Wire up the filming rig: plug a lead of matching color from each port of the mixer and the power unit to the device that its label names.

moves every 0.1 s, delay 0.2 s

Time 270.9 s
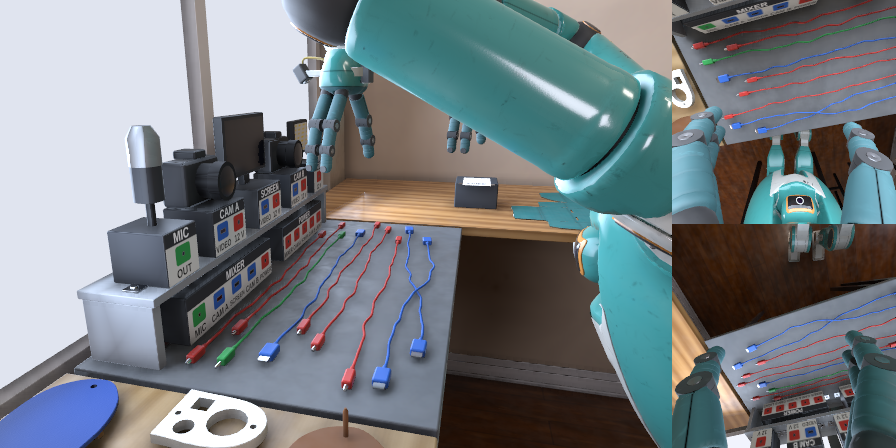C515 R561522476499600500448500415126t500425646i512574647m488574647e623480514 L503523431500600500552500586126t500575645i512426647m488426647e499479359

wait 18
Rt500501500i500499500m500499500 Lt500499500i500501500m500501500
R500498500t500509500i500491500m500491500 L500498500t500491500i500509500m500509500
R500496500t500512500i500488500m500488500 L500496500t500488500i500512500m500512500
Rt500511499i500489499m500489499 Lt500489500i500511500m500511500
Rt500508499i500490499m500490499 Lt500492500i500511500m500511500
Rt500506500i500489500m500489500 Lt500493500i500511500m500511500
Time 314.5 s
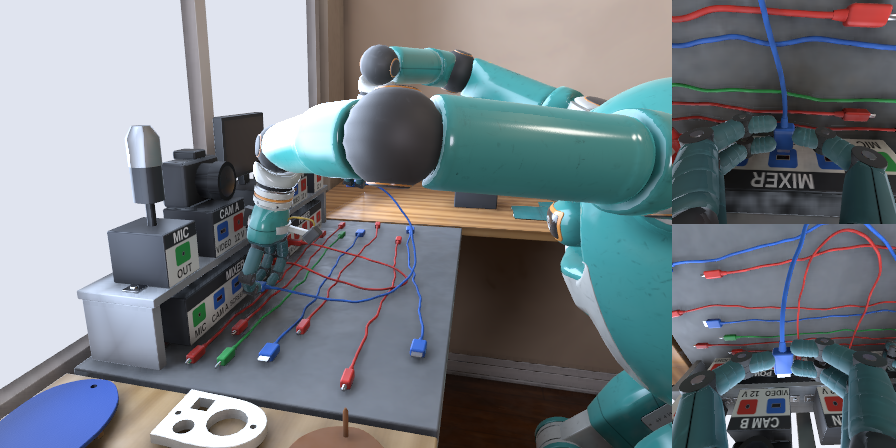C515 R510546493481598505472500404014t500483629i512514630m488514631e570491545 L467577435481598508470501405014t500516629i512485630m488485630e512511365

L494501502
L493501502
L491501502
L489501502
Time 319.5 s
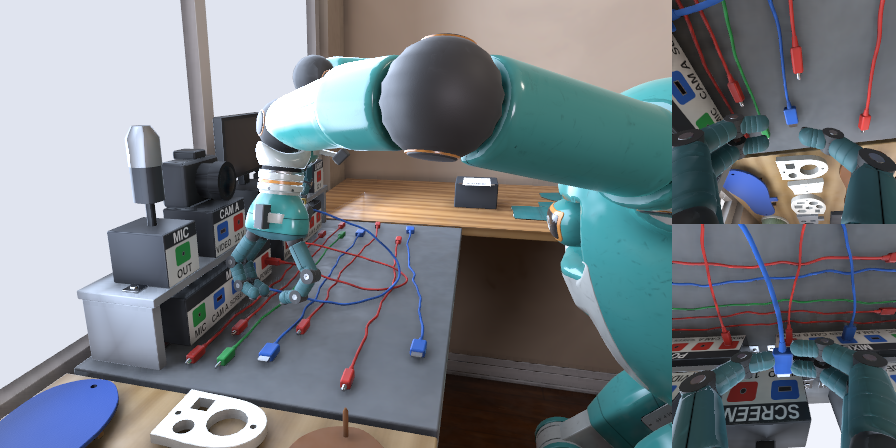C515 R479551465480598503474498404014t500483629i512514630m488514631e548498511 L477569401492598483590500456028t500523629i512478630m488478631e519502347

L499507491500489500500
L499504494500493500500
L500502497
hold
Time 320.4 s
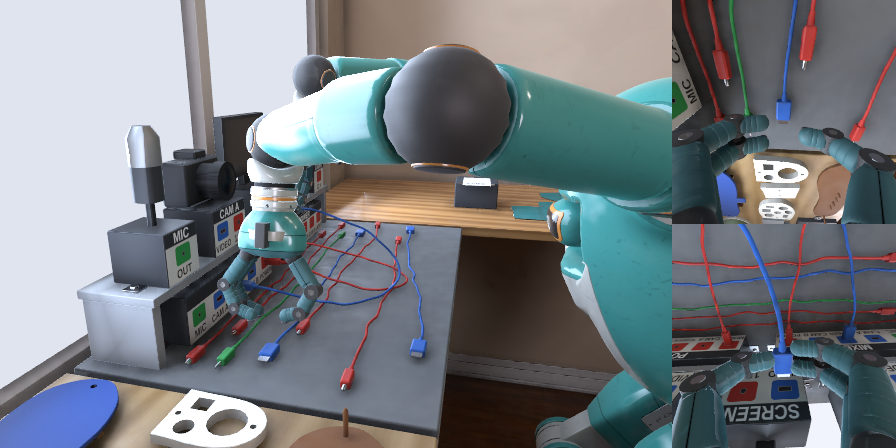C515 R479551465480598503474498404014t500483629i512514630m488514631e548498511 L477572397495598482596500473028t500523629i512478630m488478631e519504345

R489501503501500501500
R491500503
R493499502t500520488m500483491e499499494
R494500501e501498496
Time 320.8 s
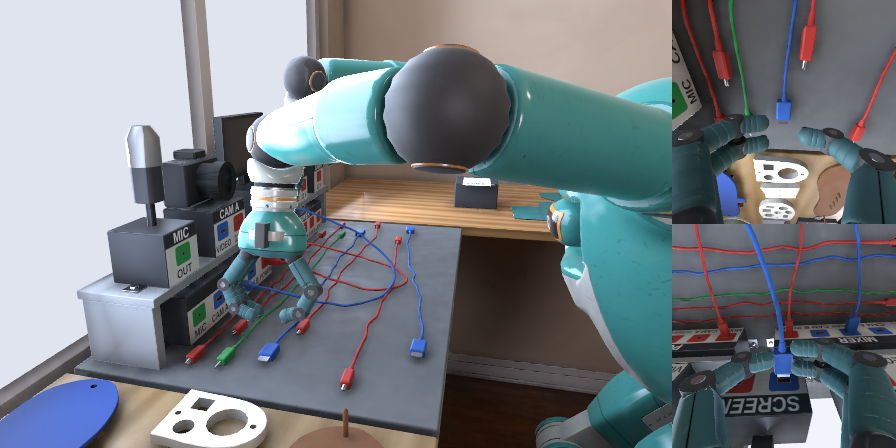C515 R474551467480598504474498404014t500483629i512514630m488514631e547499508 L477572397495598482596500473028t500523629i512478630m488478631e519504345

R494500501
R493501502
R492502503
R491502503
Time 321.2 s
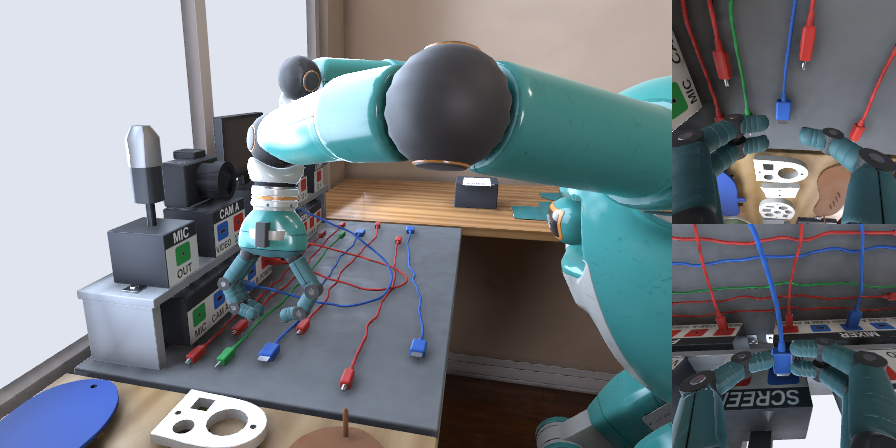C515 R472551467479598504474499404014t500483630i512514630m488513631e546499506 L477572397494598482596500473028t500523629i512478630m488478631e519503346

R492502503
hold
hold
R496502502t500522484i500483491m500482489
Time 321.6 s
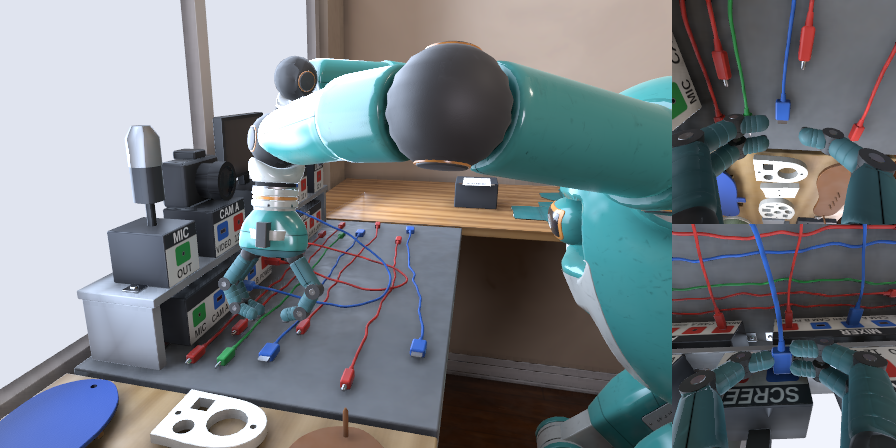C515 R471551468480598504474499404014t500482630i512514629m488513631e546500504 L477572397494598482596500473028t500523629i512478630m488478631e519503346

R498501502
hold
hold
hold
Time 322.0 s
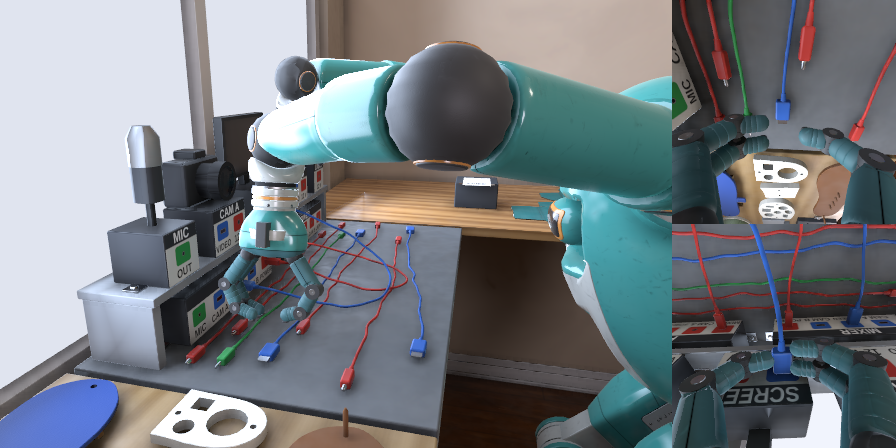C515 R471551468479598504474498404014t500482630i512514629m488513631e546500505 L477572397494598482596500473028t500523629i512478630m488478631e519503346

R498501501t500512493i500491496m500490495
R499501500t500499500i500499500m500499500
Rt500498500i500501500m500501500
Rt500497500i500503500m500503500
Rt500497500i500504500m500504500
Rt500496500i500506500m500506500
Rt500498500i500504501
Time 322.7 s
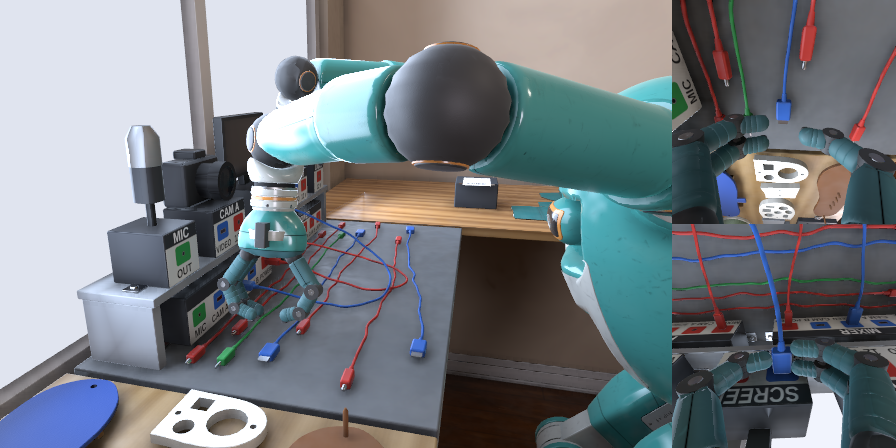C515 R471551467479598504474498404018t500480630i512515630m488515631e546500505 L477572397494598482596500473028t500523629i512478630m488478631e519503346

R501498500t500500499
R503493499t500501500
R507487498m500500499
R514482496
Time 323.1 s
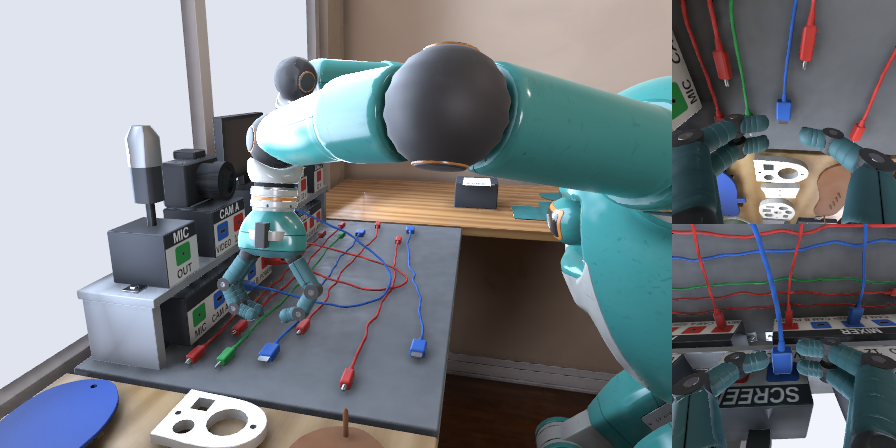C515 R471551468479598504474499404026t500477629i512520630m488520631e546500505 L477572397494598482596500473028t500523629i512478630m488478631e519503346

R521481495
R531483496500502500500e510483520
R537488499500504500500e512481523
R532498512500510499500
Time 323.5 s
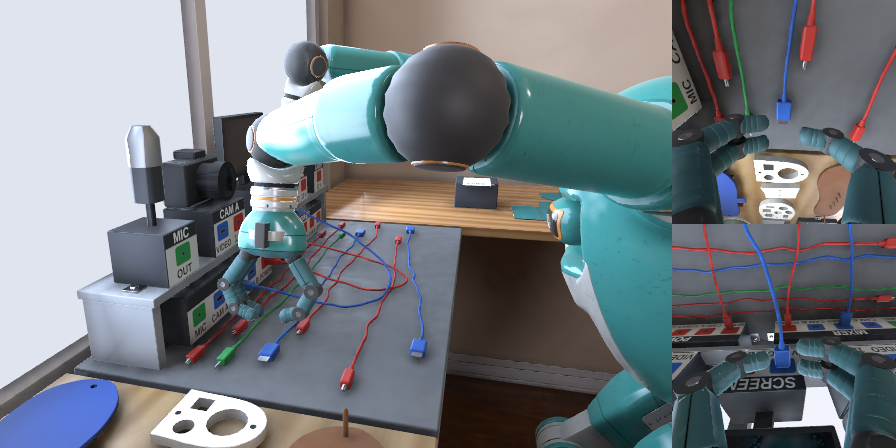C515 R477544466479598504474499404025t500478630i512520631m488520630e548495508 L477572397494598482596500473028t500523629i512478630m488478631e519503346

R522507525500516499500
R516513532500519499500
R515514534500519499500
R515514534500519499500
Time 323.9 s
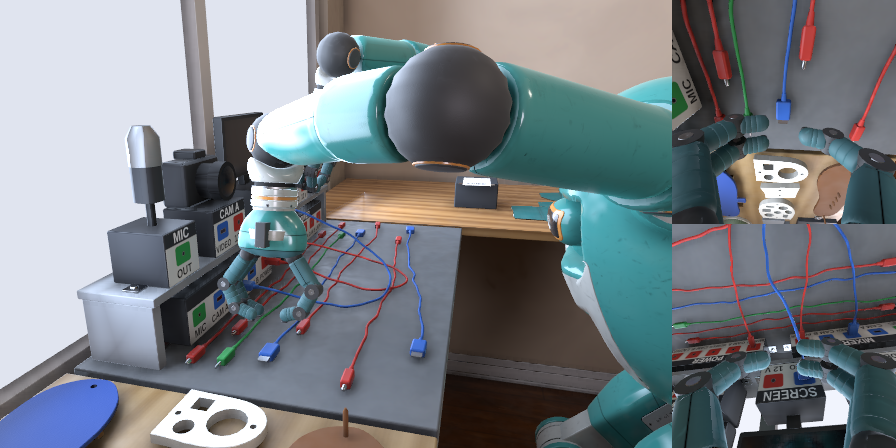C515 R490543470480598507460499408025t500478630i512520631m488520630e553490520 L477572397494598482596500473028t500523629i512478630m488478631e519503346

R514514534500518499500e513501524
R514514533500518499500e514500523
R514513533500519499500
R514513534500519499500
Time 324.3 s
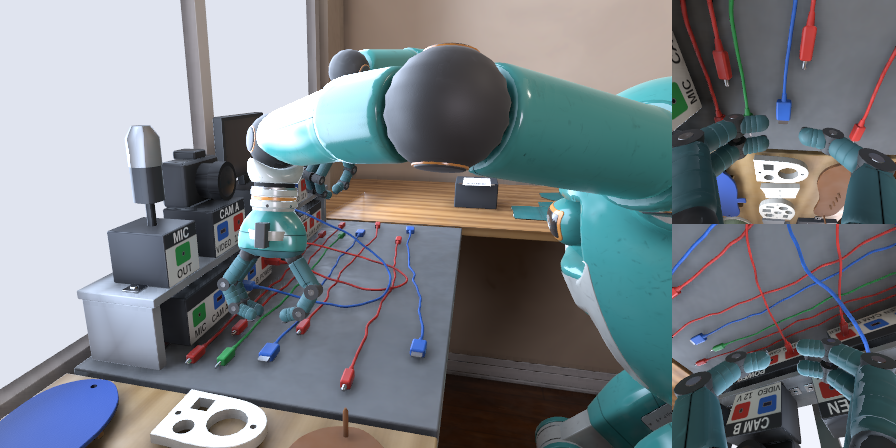C515 R496549485483598512436499423025t500478630i512520631m488520630e559491531 L477572397495598482596500473028t500523629i512478630m488478631e519503346

R515514534500519499500
R515513534500518500500
R514513534500518500500
R514514534500519500500e516503518
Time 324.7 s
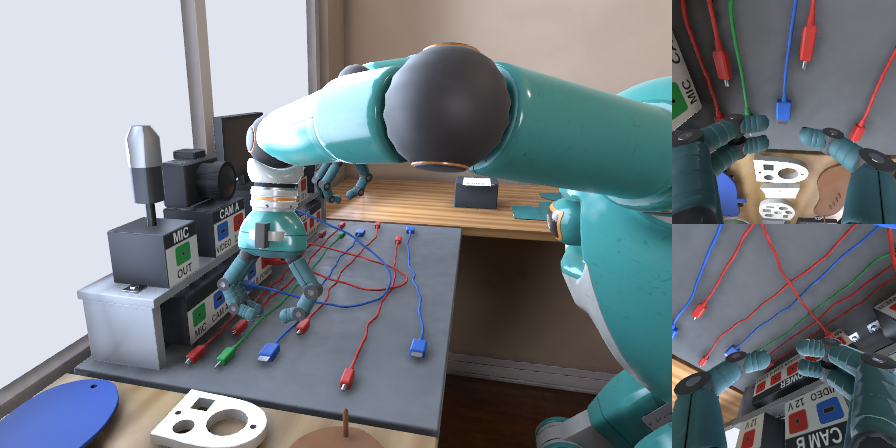C515 R503555500488598516417499444025t500478630i512520631m488520630e565493540 L477572397495598482596500473028t500523629i512478630m488478631e519503346

R514514533500519499500e516501516
R514513534500519499500
R515513535500518499500
R516513537501518500500
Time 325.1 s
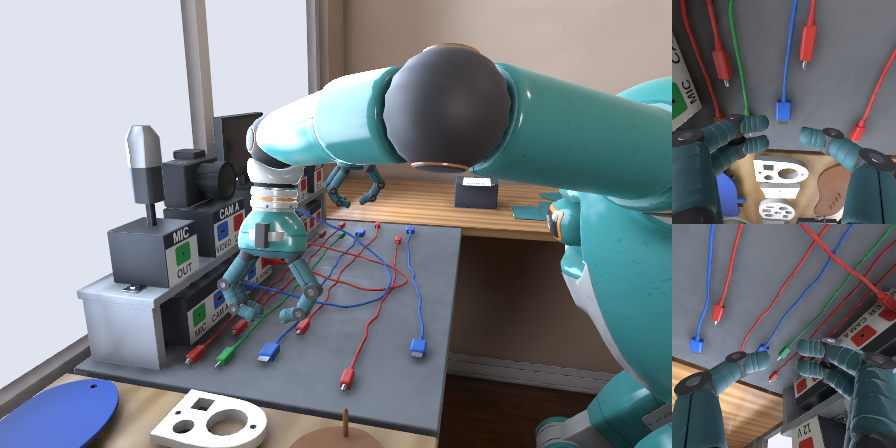C515 R509561514493598518405499469025t500478630i512520631m488520630e572494549 L477572397495598482596500473028t500523629i512478630m488478631e519503346

R516511537501519500500
R516511538500519499500
R516511539500518499500e521503514
R515510536500517500500e519503512
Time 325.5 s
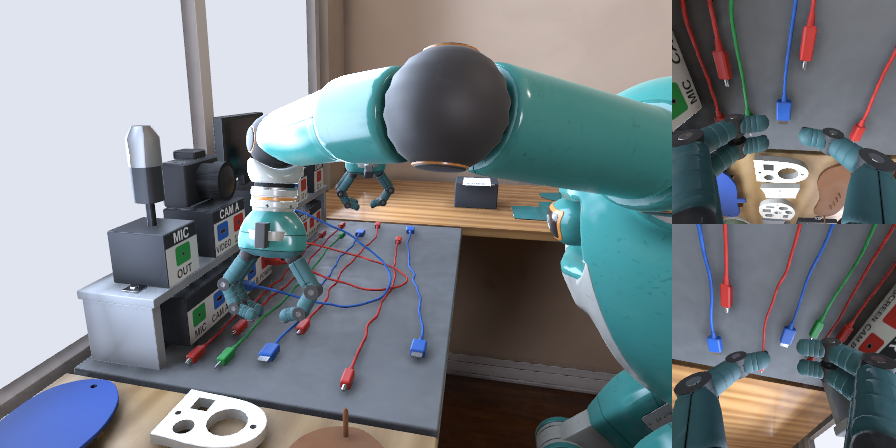C515 R517566530499598520400499497025t500478630i512520631m488520630e580497556 L477572397494598482596500473028t500523629i512478630m488478631e519503346

R513507531500515500500e516501509
R510506523500511500500e511501506
R506504515500506500500e507502504
R503502507501503500500
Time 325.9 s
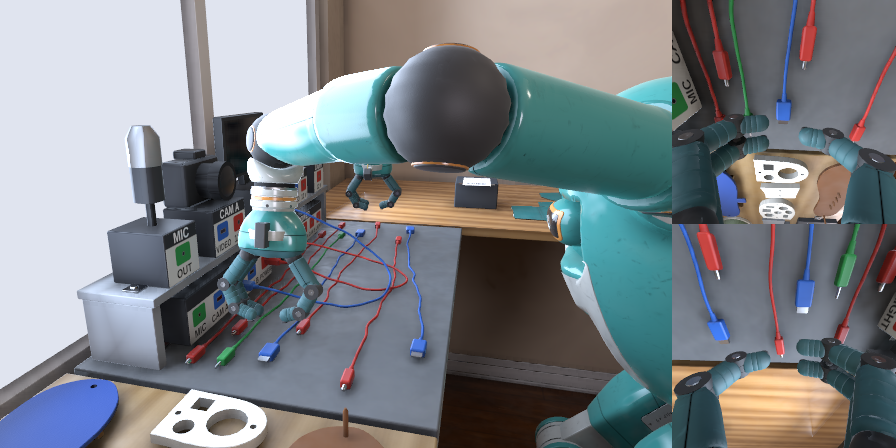C515 R523570545504598519403500522025t500478630i512520631m488520630e589498561 L477572397494598482596500473028t500523629i512478630m488478631e519503346

hold
hold
hold
hold
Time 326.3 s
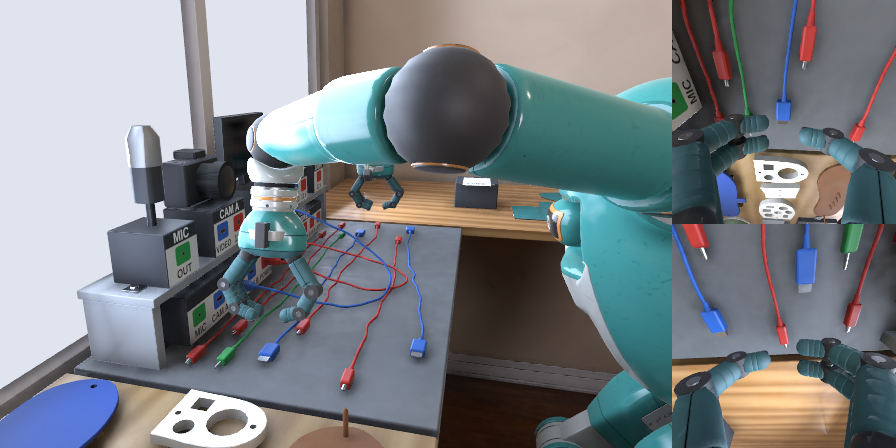C515 R525571549505598519404500528025t500478630i512520631m488520630e591499562 L477572397494598482596500473028t500523629i512478630m488478631e519504345

R500505500500497500500t500502499i500499500m500499500 L500510501
R500511500499494500500t500505498i500496499m500496499 L500519501
R501515500499492500500t500502499i500498499m500499499 L501521500
R502515500500491500500t500505498i500495498m500496498 L500518500
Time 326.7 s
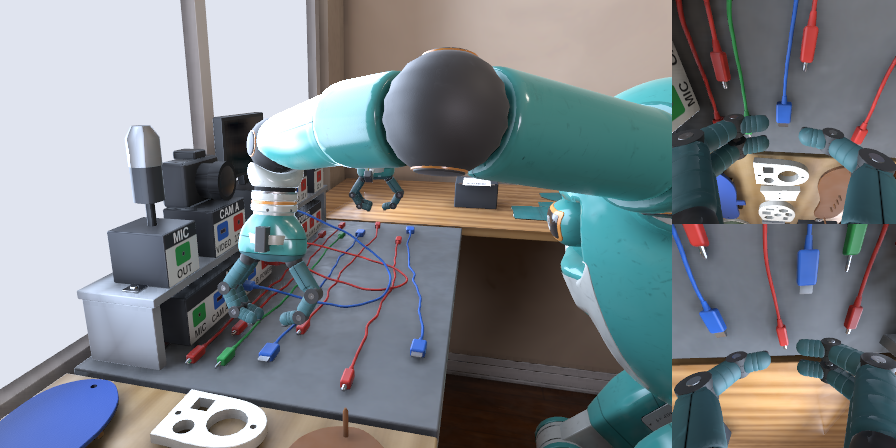C515 R525573549505598519403500525024t500479629i512519631m488520630e591499563 L477575397495598482596500473028t500523629i512478630m488478631e519504346

R501515500500493500500t500499501i500501501m500500501 L500515500
R501514500500496500500 L500512501
R500512499 L500509500
R500510499i500501500 L500507500
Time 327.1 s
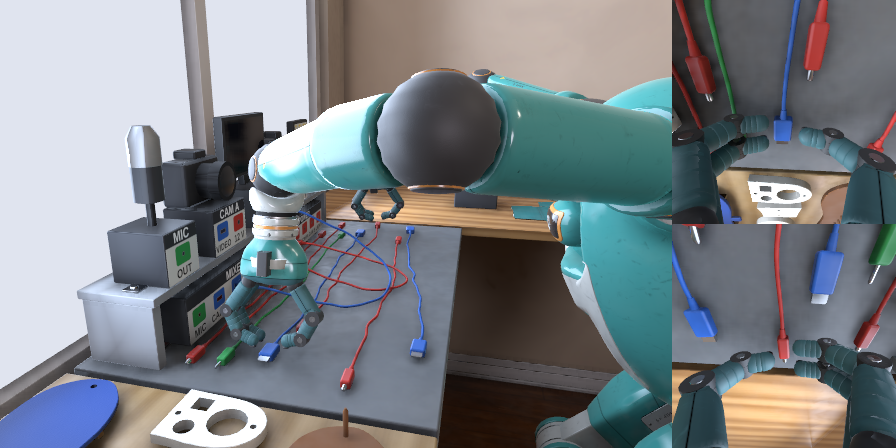C515 R525579549503598519401500515018t500482628i512517630m488518630e591501563 L477582397495598482596500473028t500523629i512478630m488478631e518508346

R500508500 L500504500
R500506500
R500504500 Li500500501
hold
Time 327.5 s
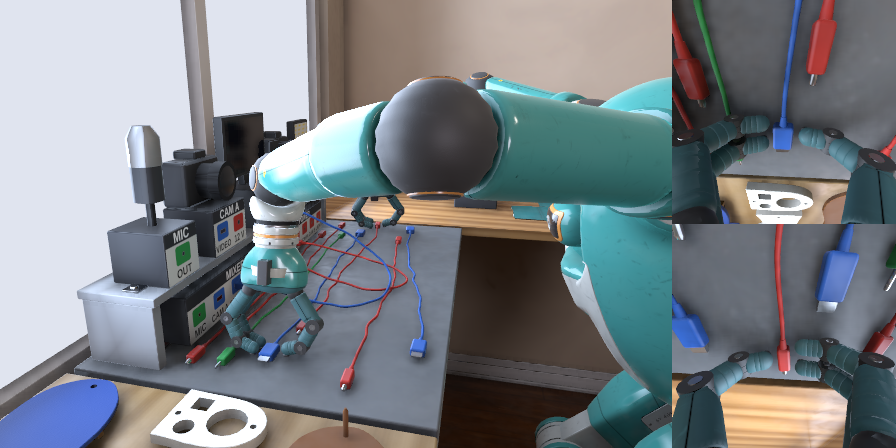C515 R525583549503598519401500514021t500480629i512518631m488518631e590503563 L477585397494598482596501473028t500523629i512478630m488478631e517509346

hold
Ri500501501
hold
Ri500501502 Li500499502
Rt500504500i500497501m500496500 Lt500496500i500503501m500504500
Rt500505500i500496501m500495500 Lt500495500i500504501m500505500
R501501500t500505500i500496501m500495500 Li500505500m500505500
Rt500504500i500496501m500495500 Lt500497500i500505500m500505500
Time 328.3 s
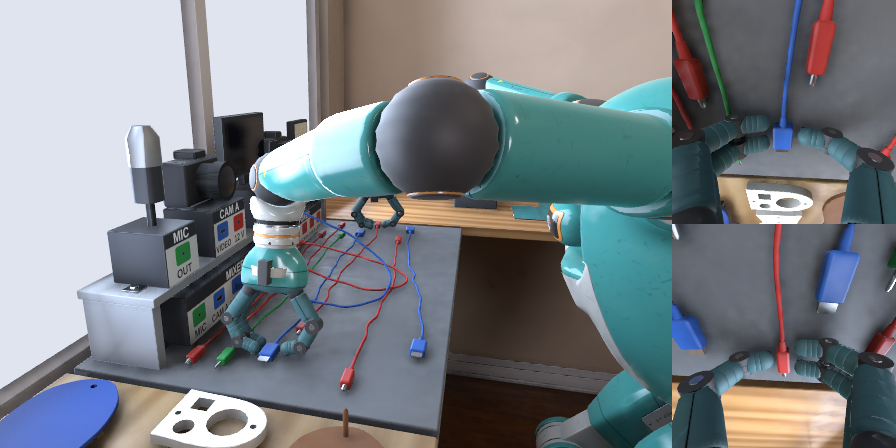C515 R525584549502598519401500514018t500482629i512517630m488517631e590503563 L477584397494598482596501473025t500521629i512479630m488480631e517509346

R501500500t500503500i500496501m500495500 Lt500498500i500504500m500505500
Rt500498500i500496501m500499500 Lt500502500i500504501m500501500
Rt500503498i500498499m500497498 Lt500498498i500502499m500503498
Rt500512492i500492495m500490494 Lt500489493i500508496m500509495
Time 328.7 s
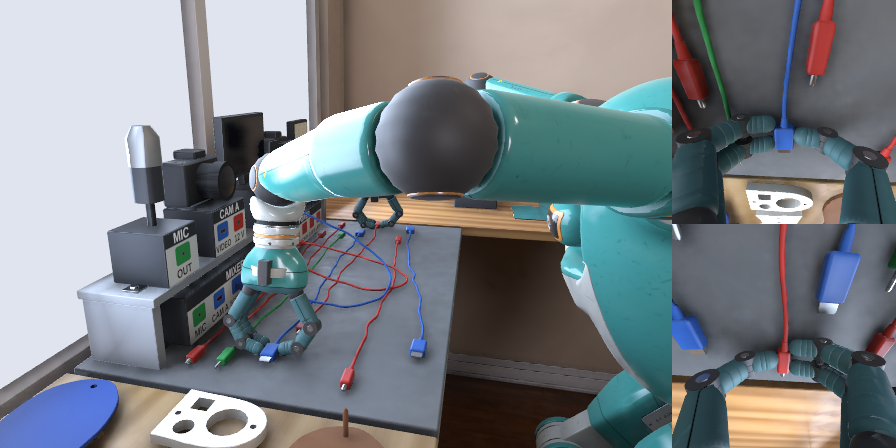C515 R525584549502598519401500514009t500486630i512513631m488512631e590503563 L477585397494598482596501473017t500518630i512484630m488484631e517509346

Rt500519486i500486491m500485490 Lt500481488i500513492m500515491
Rt500520485i500484489m500483489 Lt500480487i500515491m500516490
R500499500t500521485i500483489m500482489 L500499500t500479487i500517491m500518491
R500494500i500482489 L500494500
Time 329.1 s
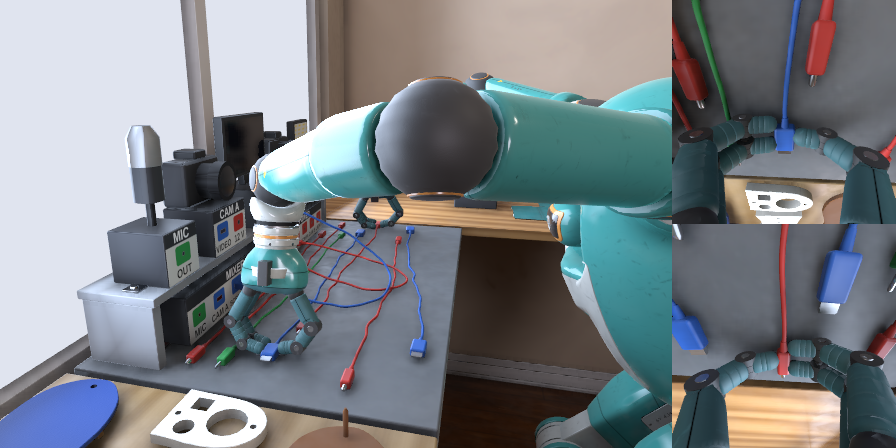C515 R526584549503598519401500514008t500487629i512512630m488511630e590503563 L477585397495598482596500473015t500517628i512485629m488486630e517509346

R500487500 L500487500t500479486m500518490
R499483500 L500482500i500518490e502490500
R499482500 L500482500e501489502
R500489500 L500489500
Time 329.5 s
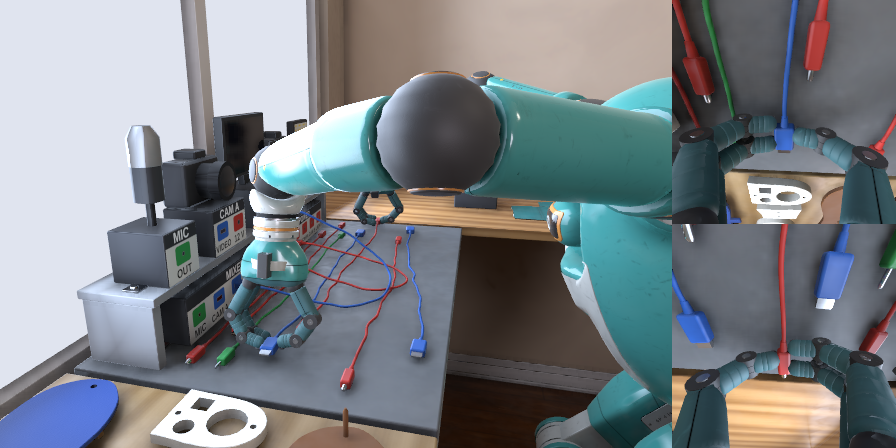C515 R526580549503598519401500514007t500487629i512512630m488511630e591503564 L477581397494598482596500473014t500516629i512485630m488486631e518508346

hold
R500500500
hold
R500498499 L500498501
R499490495 L501489505
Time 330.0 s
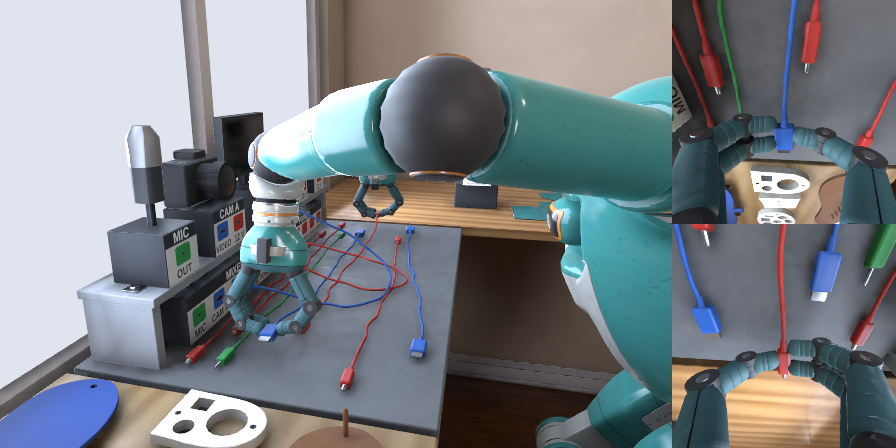C515 R526576549503598519401500514007t500487629i512512630m488511630e591501563 L477577397495598482596500473014t500516629i512485630m488486631e518505346

R497480490500499500500 L503478511
R494472482500495500500 L505468518500505500500
R492471477500491500500 L506465523500511499500
R492480477500486500500 L506473522500515499500
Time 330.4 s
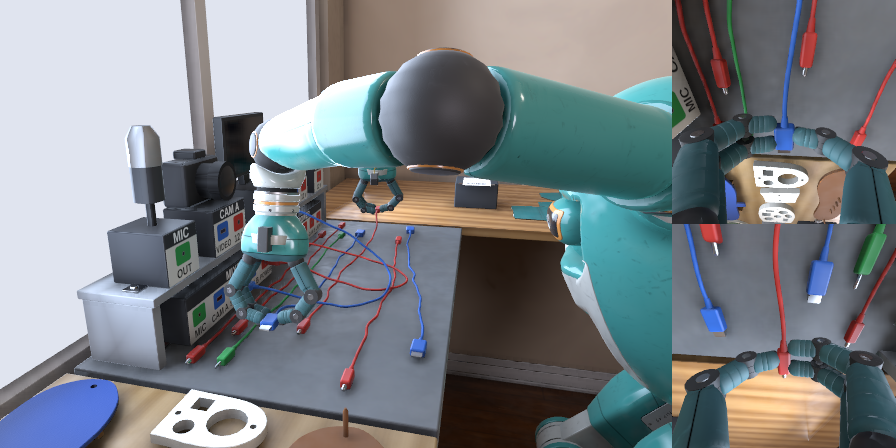C515 R525572547502598519401500514007t500487629i512512630m488511630e591499563 L478573399494598482596500473014t500516629i512485630m488486631e518504347

R493492480500484499500e491494493 L506485519500517500500
R493498481499483499500e492496494 L505490517500519500500
R493498481499483500500e493497495 L504491516500519500500
R493498482499483501500 L505490517500519500500
